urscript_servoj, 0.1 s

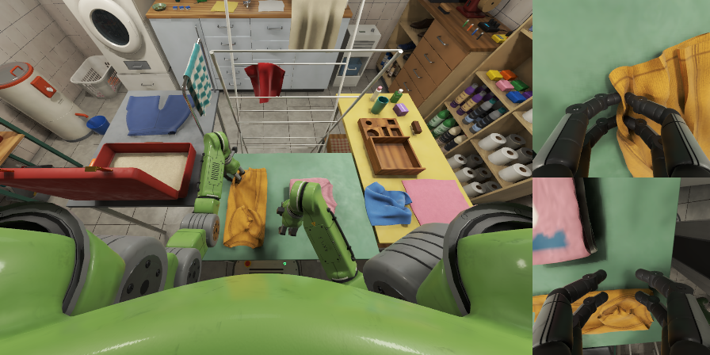R joints -28 -56 60 107 133 138 -18, 264 -75 924, 0 11 -99, -100 9 1, 40, tips 19 -28 146, 18 28 147, -18 28 147, -18 -28 147. L joints -2 4 26 71 142 130 -154, 498 149 834, -5 -14 -99, -34 -93 15, 1, tips 19 10 145, 18 -7 144, -18 -7 144, -18 8 144. Torso joints 772. Base. Head 0 62. Camera 95 0 1599, 47 0 -88, 0 -100 0
servoj([-0.4825, -0.9771, 1.0490, 1.8663, 2.3207, 2.4143, -0.3127]) # right
rq_move(175) # right
set_thumb([0.019, -0.028, 0.146]) # right
set_index([0.018, 0.028, 0.147]) # right
set_middle([-0.018, 0.028, 0.147]) # right
set_ring([-0.018, -0.028, 0.147]) # right
servoj([-0.0290, 0.0611, 0.4499, 1.2479, 2.4741, 2.2653, -2.6809]) # left
rq_move(254) # left
set_thumb([0.019, 0.010, 0.145]) # left
set_index([0.018, -0.007, 0.144]) # left
set_middle([-0.018, -0.007, 0.144]) # left
set_ring([-0.018, 0.008, 0.144]) # left
set_torso([0.772])
set_base([0.000, 0.000, 0.0000])
set_head([0.0009, 1.0828])

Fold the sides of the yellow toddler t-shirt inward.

servoj([-0.4826, -0.9775, 1.0498, 1.8663, 2.3201, 2.4151, -0.3132]) # right
rq_move(174) # right
set_thumb([0.019, -0.027, 0.146]) # right
servoj([-0.0337, 0.0530, 0.4657, 1.2548, 2.4430, 2.2875, -2.6745]) # left
rq_move(255) # left
set_thumb([0.019, -0.012, 0.133]) # left
set_index([0.018, 0.022, 0.126]) # left
set_middle([-0.018, 0.022, 0.126]) # left
set_ring([-0.018, -0.020, 0.127]) # left
set_base([0.000, 0.000, 0.0001])
